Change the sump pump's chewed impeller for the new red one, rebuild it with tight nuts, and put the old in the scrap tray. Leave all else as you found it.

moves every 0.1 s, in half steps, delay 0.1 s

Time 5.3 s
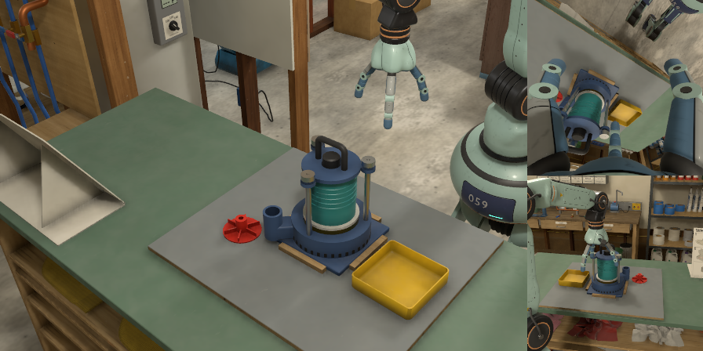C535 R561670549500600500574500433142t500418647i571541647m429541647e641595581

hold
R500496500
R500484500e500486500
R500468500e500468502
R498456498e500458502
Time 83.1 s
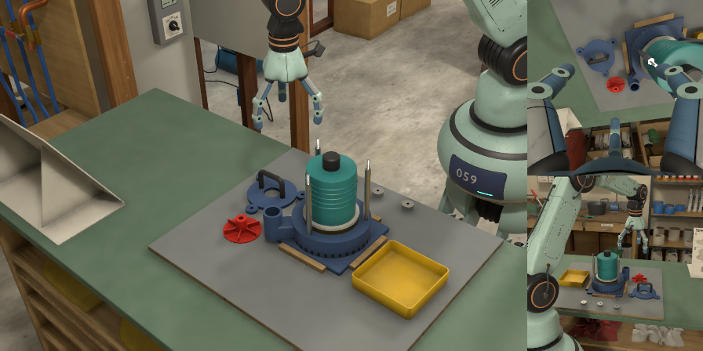C535 R506666538499600500507500400123t500430647i560535646m439535647e586583564

R561490421500520498500
R561504421500518498500
R557520425498518500500
R551532432498516500500
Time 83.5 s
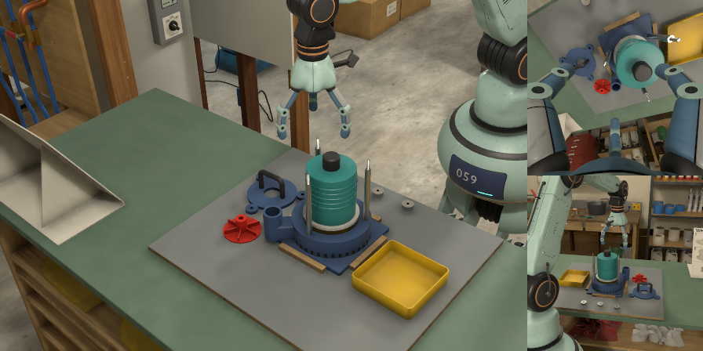C535 R519665521500600501493501400123t500430647i560535646m439535647e594580559

R534544454498512498500
R518550476498508498500
R506542492
R500528498500502500500
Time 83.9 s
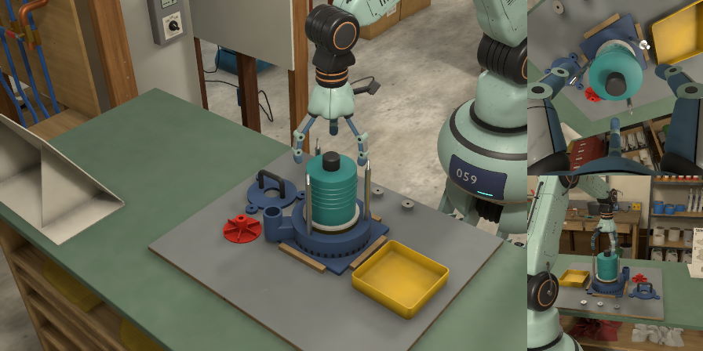C535 R526674512500600500484500401123t500430647i560535646m439535647e595580555

R500514500
R500506500
hold
hold
hold
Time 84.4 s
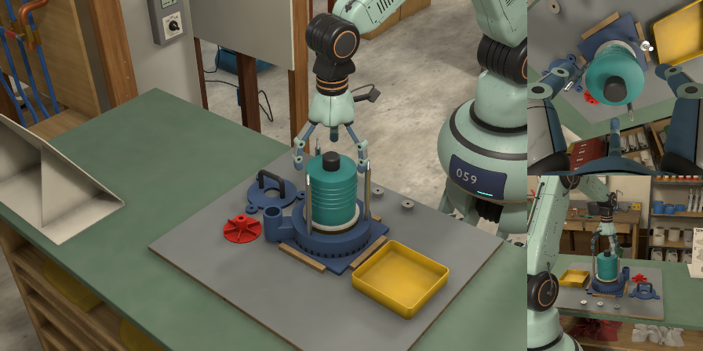C535 R526677512500600500484500401123t500430647i560535646m439535647e594581555

R498512500
R498526500
R498540500
R498544498
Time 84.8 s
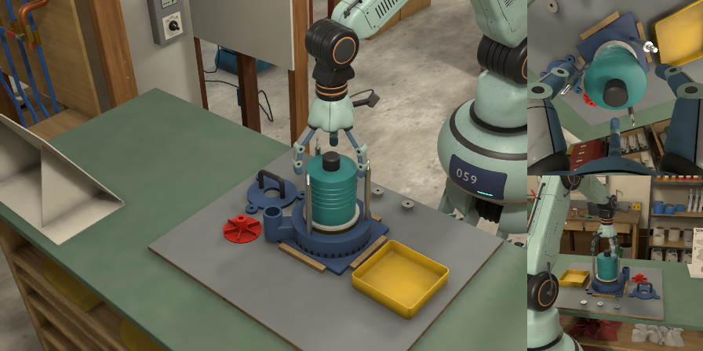C535 R526682512500600500484500401123t500430647i560535646m439535647e593582554

R500536500
R502522500
R500510500
hold
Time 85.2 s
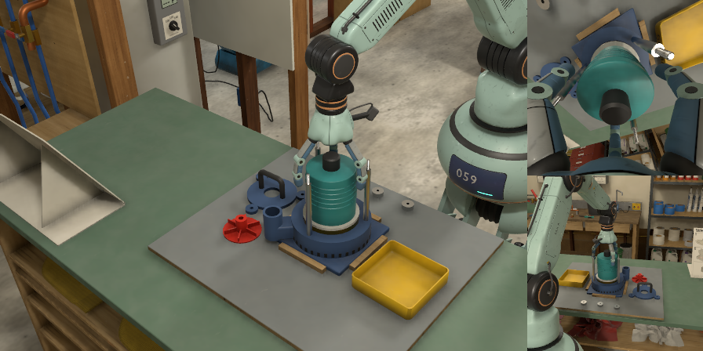C535 R526688512500600500484500401123t500430647i560535646m439535647e591584552

hold
Rt500508500i494497500m505497500
Rt500514500i489494500m511494500
Ri489494500
Ri490494500m511494500
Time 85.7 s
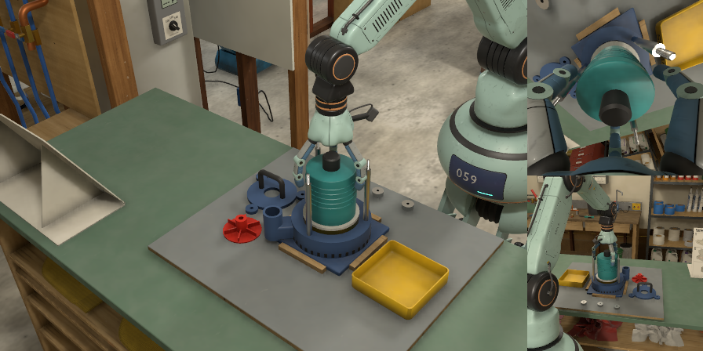C535 R526688512500600500484500401112t500437647i556532646m443533647e591584552

Rt500498500i495497500m505497500
Rt500491499i500499500m505497500
Rt500511500i478487498m522488498
Rt500532496i456474487m543475487
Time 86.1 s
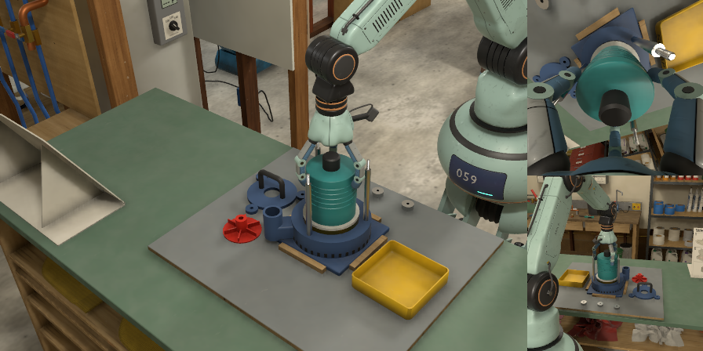C535 R526688512500600500484500401100t500438647i550528646m452527647e591584552

Rt500549489i441467472m557467472
Rt500545489m557468471
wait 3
Rt500543490
hold
hold
R500478502
R500452502
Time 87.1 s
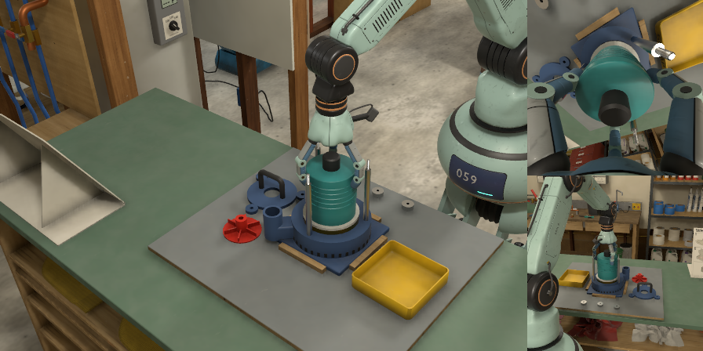C535 R526688512500600500484500401095t500443647i549527646m453527646e591584552

R500416500
R502378500
R502368500
R502372502
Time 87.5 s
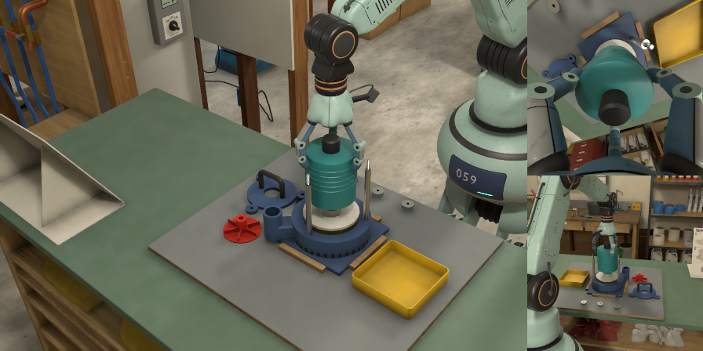C535 R526674512500600500484500401095t500443647i548527646m453526647e595580555

R502384502
R502392506
R502414526
R500434550
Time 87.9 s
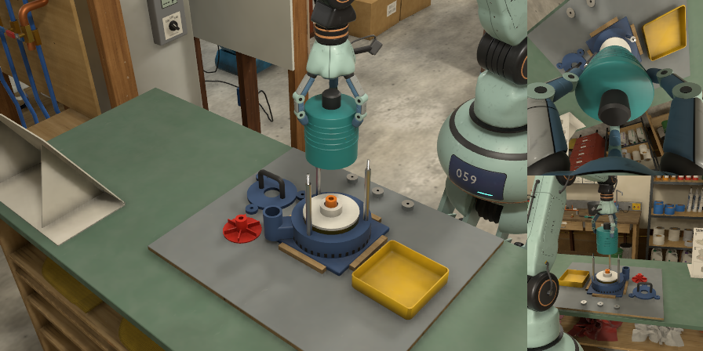C535 R526650512500600500484500401095t500443647i548527646m453526647e599577558

R499462580
R499484602
R499508610
R499522608
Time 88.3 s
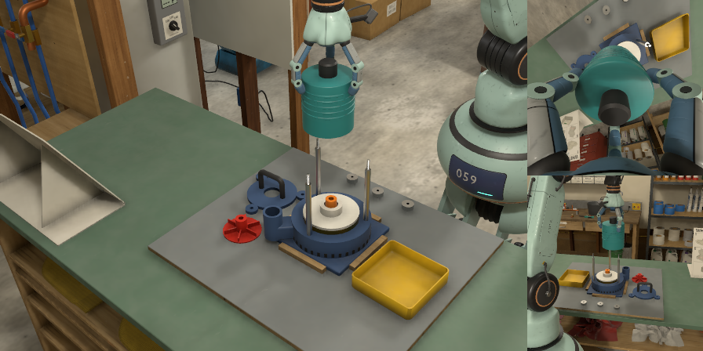C535 R525643531500600500484500401095t500443647i548527646m453526647e605573567

R499538602
R497550594
R497562584
R499574574
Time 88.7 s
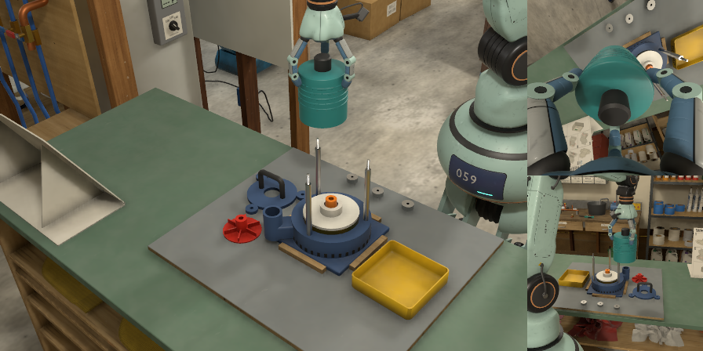C535 R524654552500600499484499401095t500443647i548527646m453526647e607572571

R499584558
R500590544
R500596526
R502600512
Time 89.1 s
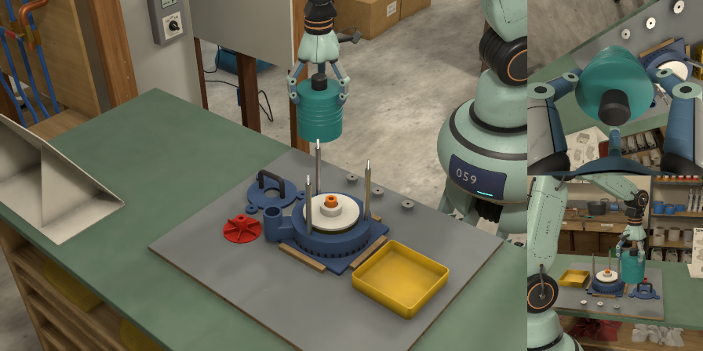C535 R523672563500600500484500401095t500443647i548527646m453526647e602573573

R502594504
R502584500
R500558498
R502532498
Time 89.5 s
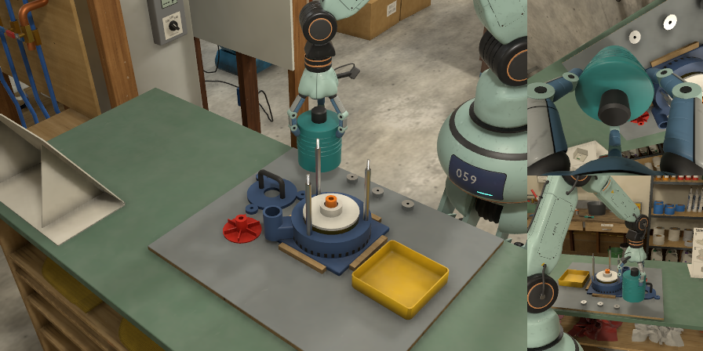C535 R523694565500600500484500401095t500443647i548527646m453526647e592578572

R502506498
hold
hold
hold
